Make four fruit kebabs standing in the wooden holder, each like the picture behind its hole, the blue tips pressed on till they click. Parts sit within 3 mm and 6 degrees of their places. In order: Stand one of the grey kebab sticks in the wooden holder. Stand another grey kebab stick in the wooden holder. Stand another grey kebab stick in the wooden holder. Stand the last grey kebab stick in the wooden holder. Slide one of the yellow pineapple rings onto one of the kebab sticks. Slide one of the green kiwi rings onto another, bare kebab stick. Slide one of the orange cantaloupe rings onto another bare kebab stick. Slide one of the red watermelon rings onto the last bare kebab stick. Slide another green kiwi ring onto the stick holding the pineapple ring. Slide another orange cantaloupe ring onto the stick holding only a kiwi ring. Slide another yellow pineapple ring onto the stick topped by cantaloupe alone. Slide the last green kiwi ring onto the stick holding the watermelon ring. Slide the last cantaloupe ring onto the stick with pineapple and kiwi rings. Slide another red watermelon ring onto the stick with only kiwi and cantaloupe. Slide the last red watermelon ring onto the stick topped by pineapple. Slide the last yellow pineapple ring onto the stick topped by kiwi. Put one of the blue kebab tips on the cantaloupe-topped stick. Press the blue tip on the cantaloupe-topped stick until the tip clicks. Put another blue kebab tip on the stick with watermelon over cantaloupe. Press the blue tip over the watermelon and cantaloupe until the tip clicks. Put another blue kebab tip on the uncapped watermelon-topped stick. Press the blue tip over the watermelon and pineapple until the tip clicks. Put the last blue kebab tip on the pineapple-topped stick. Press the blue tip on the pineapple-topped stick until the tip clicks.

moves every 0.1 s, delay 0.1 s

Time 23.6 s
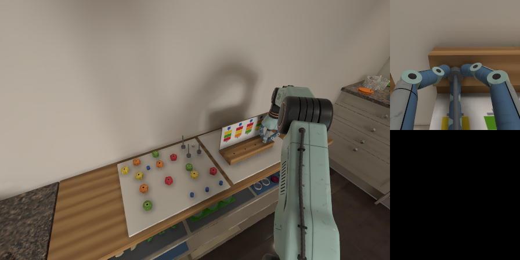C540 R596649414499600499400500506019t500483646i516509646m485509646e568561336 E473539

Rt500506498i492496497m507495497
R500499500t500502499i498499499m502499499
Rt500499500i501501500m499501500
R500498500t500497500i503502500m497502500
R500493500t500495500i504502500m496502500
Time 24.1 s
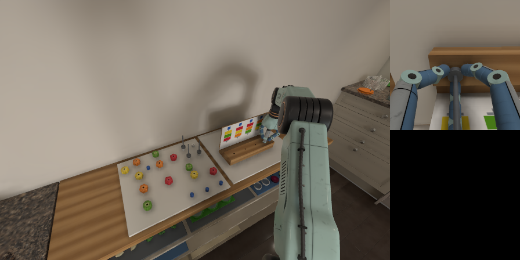C540 R596649413499600499400500506022t500482647i517510647m484510647e568561336 E473539

R500484500t500494500i504502500m496502500
R500468501t500496500
R500454499
R495451492
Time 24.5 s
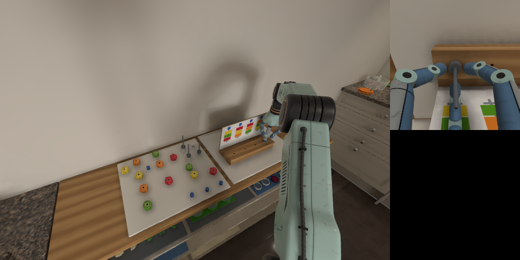C540 R596638414500600499400500506032t500476647i521512647m480512647e567556334 E473539

R489453485
R479462477
R470472471
R462479469
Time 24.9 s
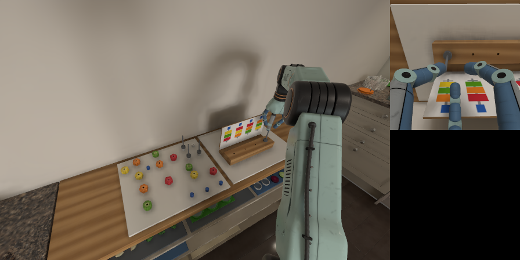C540 R589620406500600500400500506032t500476647i521512647m479512647e561541323 E473539

R458484472
R455488476
R452492480
R450495484
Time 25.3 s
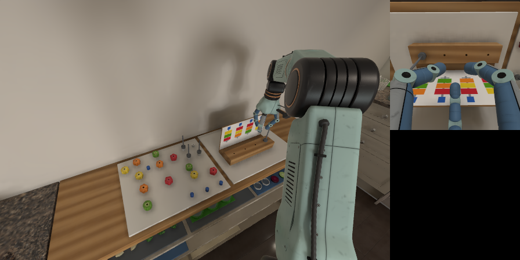C540 R571614394500600500400500506032t500476647i521512647m479512647e550529312 E473539

R449496488
R448498492
R447501496500500500500
R448504500
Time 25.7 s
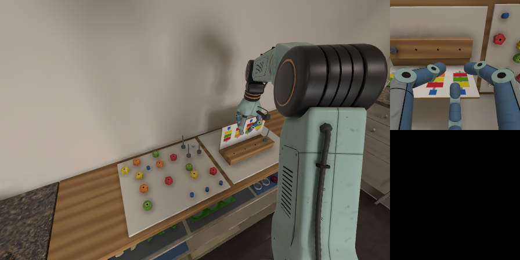C540 R548612390500600500400500506032t500476647i521512647m479512647e542525307 E473539

R447505503
R449507506
R449511509
R451516512
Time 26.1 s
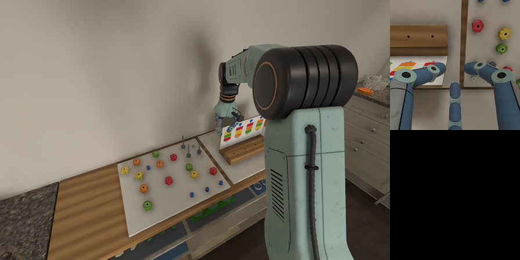C540 R525615391500600500400500506032t500476647i521512647m479512647e534528310 E473539

R455520513
R463524511
R473527509
R486522506
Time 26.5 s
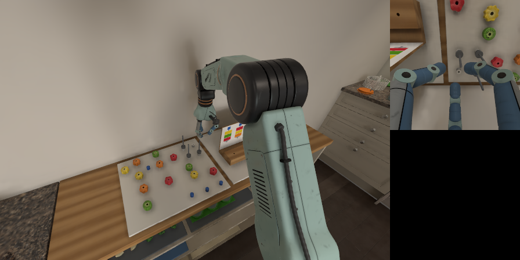C540 R507624396500600499400500506032t500476647i521512647m479512647e526535318 E473539

R495516503
R499507500
R500502500
hold
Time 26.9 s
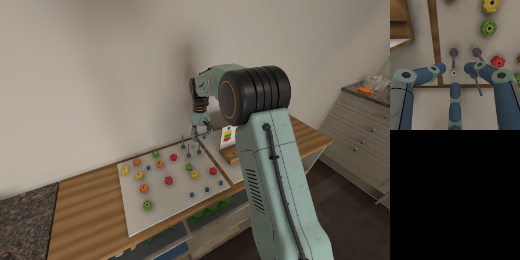C540 R504630397500600500400500506032t500476647i521512647m479512647e525537319 E473539

hold
R501507500
R502517500
R502530500
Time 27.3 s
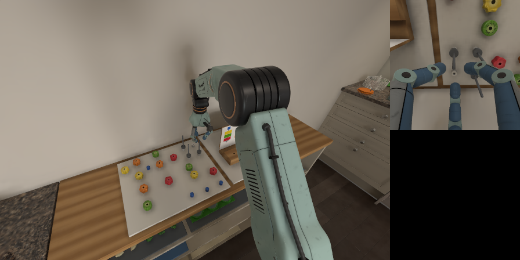C540 R505634398500600500400500506032t500476647i521512647m479512647e525538321 E473539

R501540500
R500543500
R500538500
R500527500
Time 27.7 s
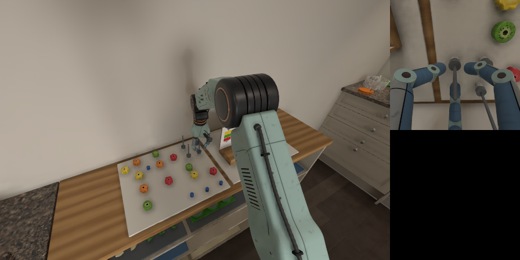C540 R505651398500600499400500506032t500476647i521512647m479512647e524544326 E473539

R500517499
R500508500
hold
hold
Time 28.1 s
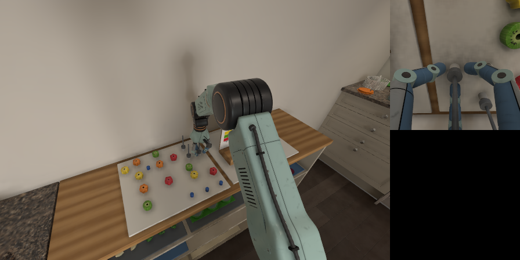C540 R505656398500600500400500506032t500476647i521512647m479512647e523546327 E473539

hold
Rt500505500i496498500m504497500
hold
Rt500505500i496497500m505497500
Rt500505500i495497500m505497500
Rt500505500i495497500m505497500
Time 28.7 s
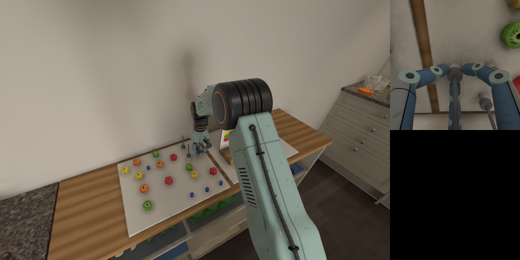C540 R505655398500600500400500506023t500481647i517510647m483509647e524546327 E473539

Rt500501499i498499499m502499499
Rt500504498i494497497m506497497
Rt500507496i490494494m510494494
Rt500509496i489494494m512493494
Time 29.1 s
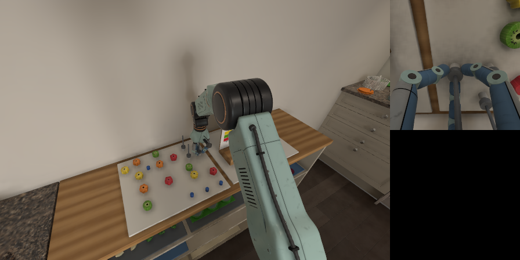C540 R505655398500600500400500506020t500482647i516509647m485509647e524546327 E473539

Rm511494494
R500496500
R500488500
R501474499
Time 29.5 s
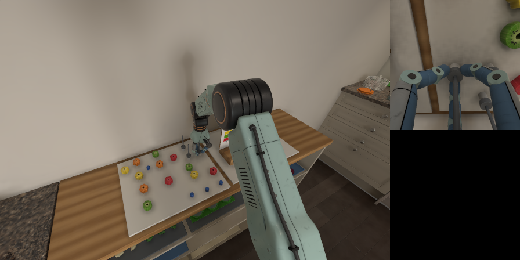C540 R505654398500600500400500506019t500483646i516509646m485508646e524545327 E473539

R502458498
R509450496
R518452491
R528457487
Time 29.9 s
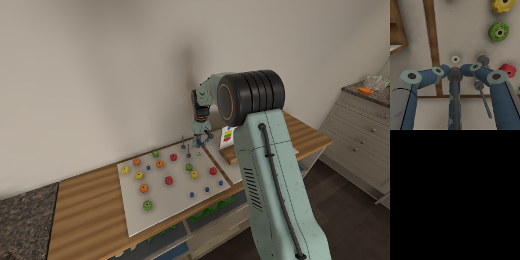C540 R508636396500600500400500506019t500483646i516509646m485508646e527536319 E473539

R536462484
R542468484
R546475486
R549479489
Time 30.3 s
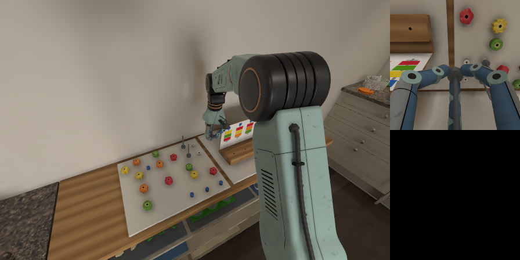C540 R524621390499600500400499506019t500483646i516509646m485508646e535527308 E473539

R551483492
R553487496
R553491501
R553496507
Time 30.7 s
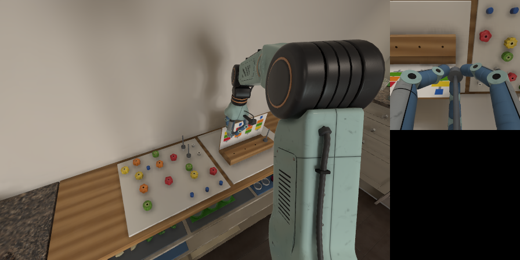C540 R547614387499600500400499506019t500483646i516509646m485508646e543524305 E473539

R552502513
R549509520
R544517526
R536527528
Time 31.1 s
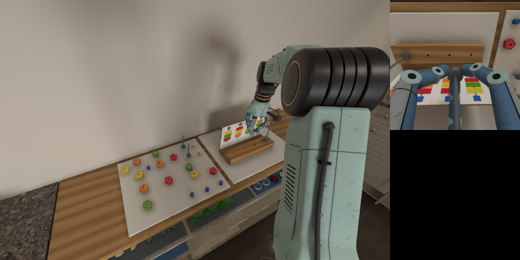C540 R569616393499600499400499506019t500483646i516509646m485508646e552531314 E473539

R528536528501500499500
R518541523
R510541516
R504534509
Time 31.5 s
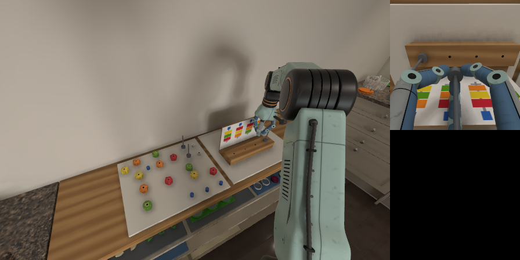C540 R580631404500600499400500506019t500483646i516509646m485508646e558543326 E473539

R501523504
R499512501
R499505499
hold
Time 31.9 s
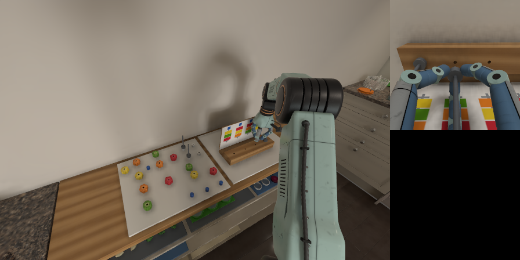C540 R580640406500600500400500506019t500483646i516509646m485508646e559545328 E473539

R500500500
hold
R500501501
R500503501500500501500
R500505501
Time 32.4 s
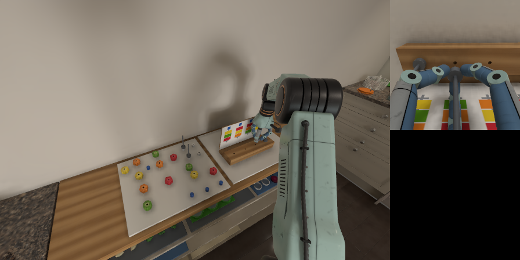C540 R580641406500600500400500506019t500483646i516509646m485508646e559546328 E473539

R500506501499500501500
R500506501
R500506500
R500506500
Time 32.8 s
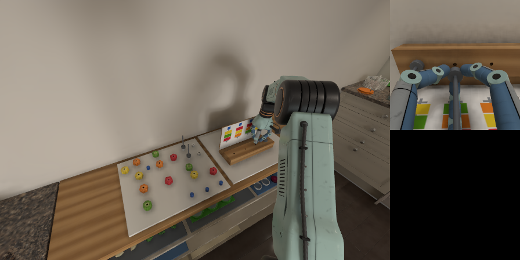C540 R580643406499600499400499506019t500483646i516509646m485508646e559547329 E473539

R500505500i490493495
R500505500
R500506500
R500506500
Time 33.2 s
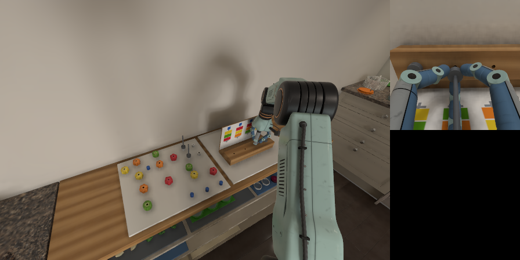C540 R580646406499600499400499506019t500483646i516508646m485508646e559548330 E473539

R500505500
R500505500
R499506500
R499506500
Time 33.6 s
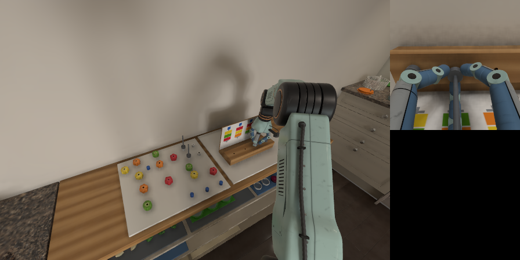C540 R580648406499600499400499506019t500483646i516508646m486508646e559549331 E473539

hold
hold
hold
Rt500505498i494497497m505497497
Rt500501500i499500500m501500500
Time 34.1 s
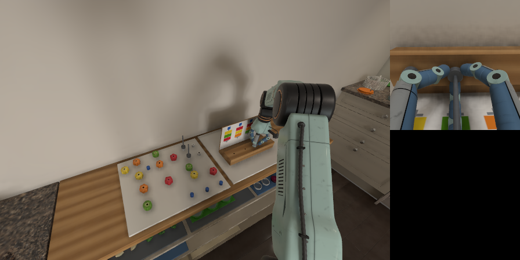C540 R580649406499600499400499506019t500483646i516508646m486508646e559550331 E473539

R500499500t500498500i502501500m498501500
R500497500t500496500i503502500m497502500
R500492500t500494500i505502500m495503500
R500484500t500495500i504503500
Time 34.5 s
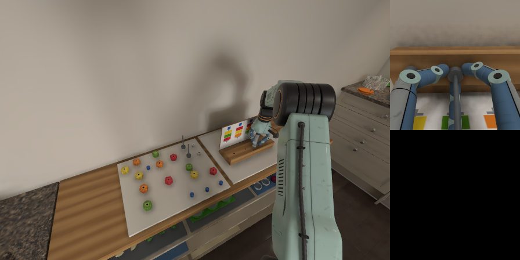C540 R580648406499600499400499506025t500480647i519510647m483510646e559549331 E473539

R501468500i502502500
R500452500
R498445500
R494448498
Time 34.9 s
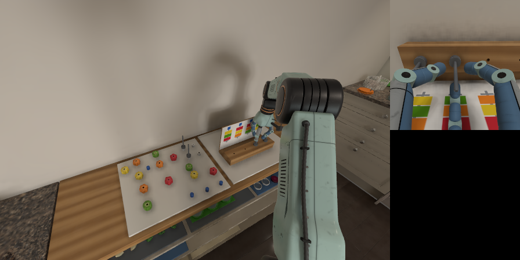C540 R580632406499600499400499506033t500475647i521512647m479512647e558543326 E473539

R480455495
R465464491
R454474489
R449483490
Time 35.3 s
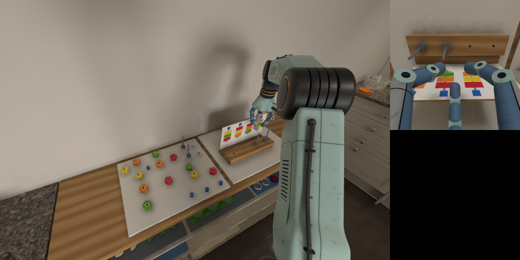C540 R569614403499600500400499506033t500475647i521512647m479512647e551535319 E473539

R446490493
R446494495500500500500
R445497496
R445499498
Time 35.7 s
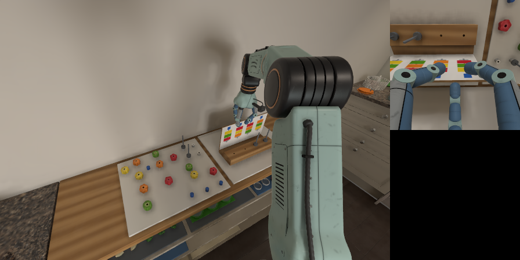C540 R546610400500600500400500506033t500475647i521512647m479512647e541531315 E473539

R445501500
R445503502
R446506504500499500500
R446508505
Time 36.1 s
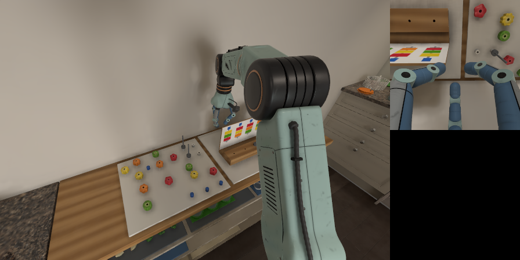C540 R522610400500600500400500506033t500475647i521512647m479512647e532533317 E473539

R447510506
R447513507
R449519509
R453523510
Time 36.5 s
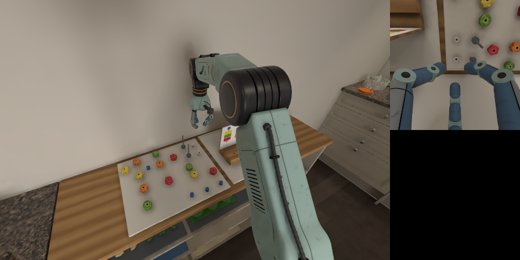C540 R498615403500600500400500505033t500475647i521512647m479512647e522541323 E473539

R463527508
R473530506
R485525504
R495516502501500500500
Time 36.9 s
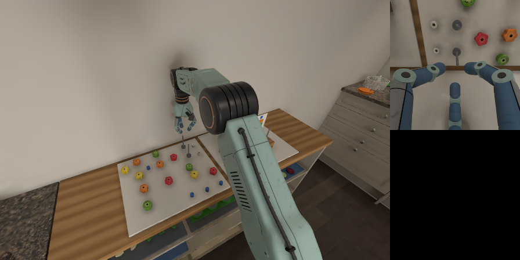C540 R484627406500600499400500505033t500475647i521512647m479512647e515550328 E473539

R500507500
R500502500
R500500500
hold
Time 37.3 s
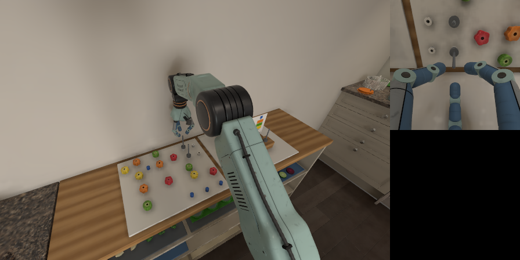C540 R483630407500600500400500505033t500475647i521512647m479512647e515551328 E473539

R501501500
R502507500
R502516500
R501530500
R500540500
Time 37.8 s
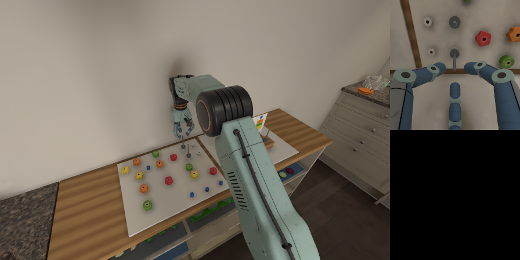C540 R484635407500600500400500505033t500475647i521512647m479512647e514552329 E473539

R500542500
R500538499
R500527499
R500517500
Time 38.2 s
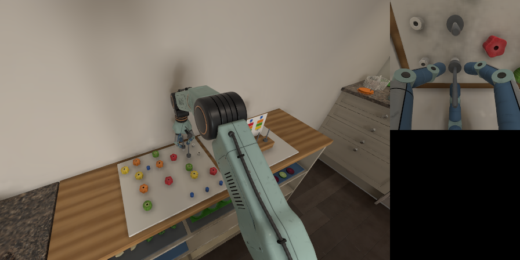C540 R484652407500600500400500505033t500475647i521512647m479512647e513558332 E473539

R501508500
hold
R500500500
hold
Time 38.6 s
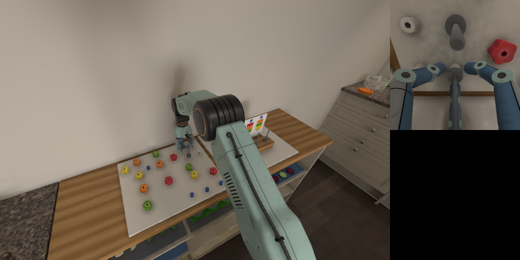C540 R484656407500600500400500505033t500475647i521512647m479512647e513559333 E473539

Rt500505500i495498500m505497500
hold
Rt500505500i495497500m505497500
Rt500505500i495497500m505497500
Rt500505500i496497500m505497500
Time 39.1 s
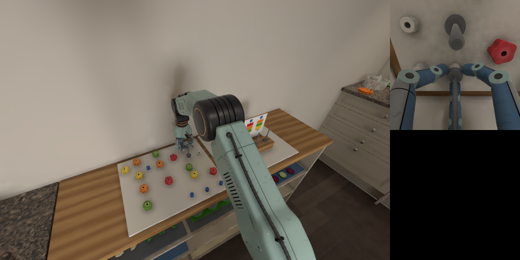C540 R484656407500600500400500505023t500480647i517510647m484509647e513559333 E473539

Rt500502499i498498498m503498498
Rt500504497i493496496m507496496
Rt500508496i489494494m511494494
R500499500t500509496i489494494m511494494
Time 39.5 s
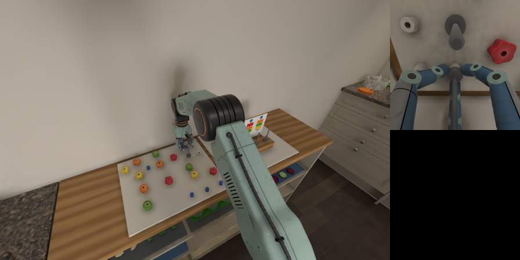C540 R484656407500600500400500505020t500482646i516509646m485509647e513559333 E473539

R500492500
R500483500
R500467500i490494495
R502453499
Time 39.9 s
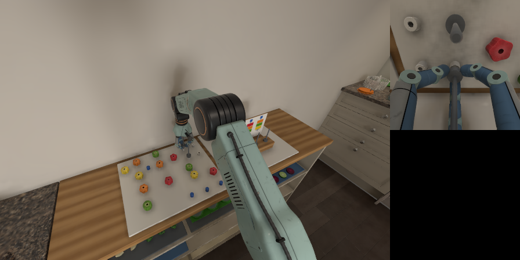C540 R484650407500600500400500505019t500482646i515509646m486508646e514555331 E473539

R512452492
R523457486
R533464480
R539472478
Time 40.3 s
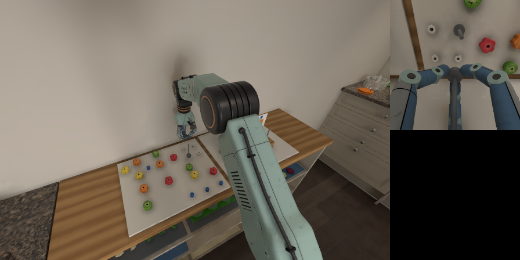C540 R490630403500600501400500505019t500482646i515509646m486508646e520542322 E473539

R544476478
R546480479
R548482481
R549484484
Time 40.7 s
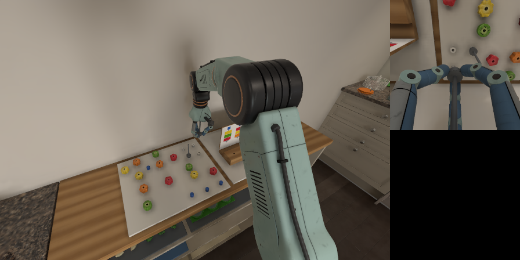C540 R507622394500600501400500505019t500482646i515509646m486508646e528532314 E473539

R550486487
R551487490
R552488494
R552491498
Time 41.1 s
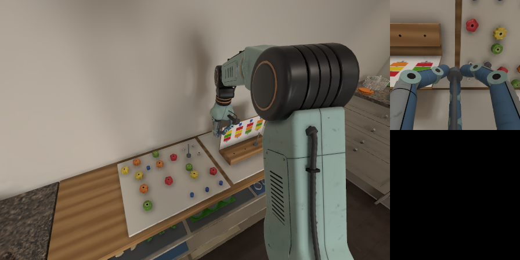C540 R532614388500600501400499505019t500482646i515509646m486508646e538524305 E473539

R553495505
R551499512
R546509519
R540520523
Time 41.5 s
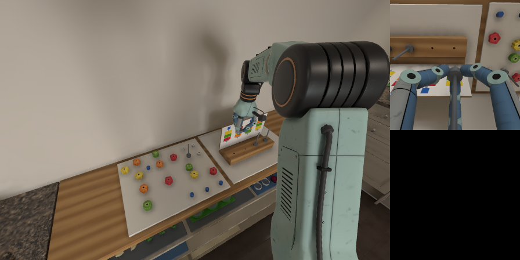C540 R554613390500600500400500505019t500482646i515509646m486508646e546527309 E473539

R527535520
R513545513
R504546506
R500541501
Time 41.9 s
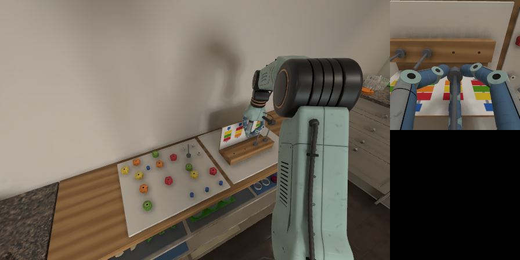C540 R564626397500600499400500505019t500482646i515509646m486508646e550534318 E473539

R499530499
R500517500
R500508500
hold
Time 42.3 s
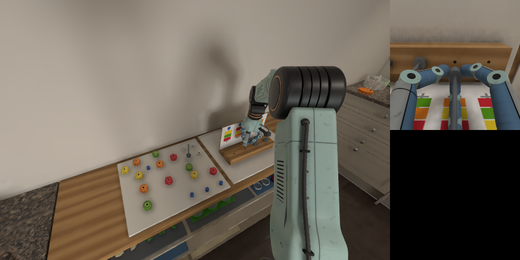C540 R565640398500600500400500505019t500482646i515509646m486508646e551538322 E473539

hold
hold
R500501500499501500500
R499503501498500499500
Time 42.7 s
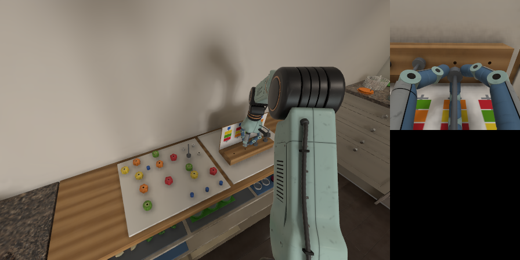C540 R565640398500600499400500506019t500482646i515509646m486508646e551538323 E473539

R499505501497500497500
R499506501496500497500
R499506501497500498500
R500506501
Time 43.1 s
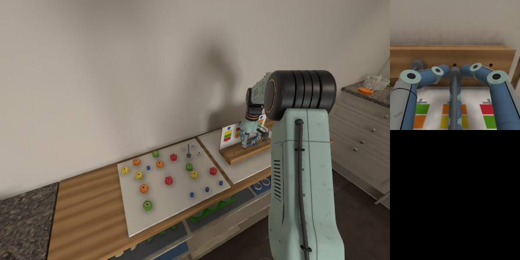C540 R564643398504600495400504506019t500482646i515509646m486508646e550541325 E473539

R500506500m510493494
R500506499
R500506499
R500505500
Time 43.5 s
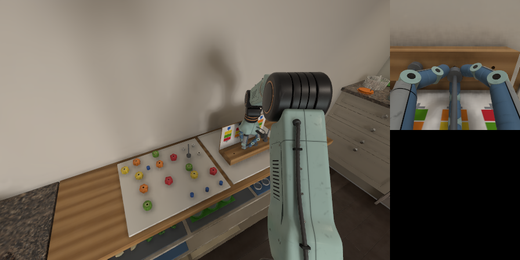C540 R564645398504600495400504505019t500482646i515509646m485508646e550542326 E473539

R500505500
R500506500
R500506500
R500506500
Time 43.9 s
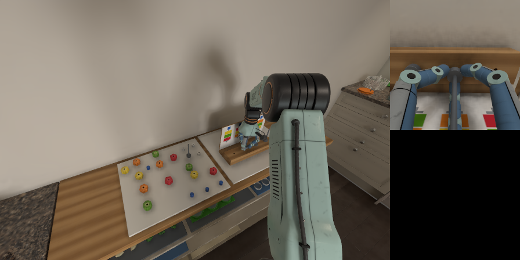C540 R564648398504600495400504505019t500482646i515509646m485508646e550543327 E473539

R500504500
R500502500
hold
hold
Rt500504498i495497498m505497498
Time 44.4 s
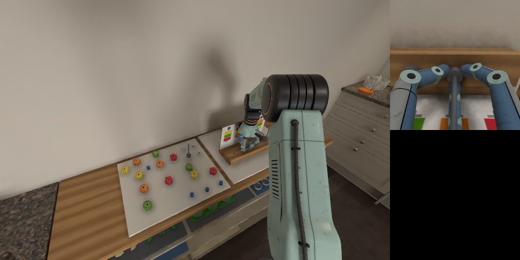C540 R564649398504600495400504505019t500482646i515509646m485508646e550543328 E473539

R500499500t500501500i499500500m501500500
Rt500498500i502501500m498501500
R500498500t500496500i504502500m497502500
R500493500t500495500m496502500
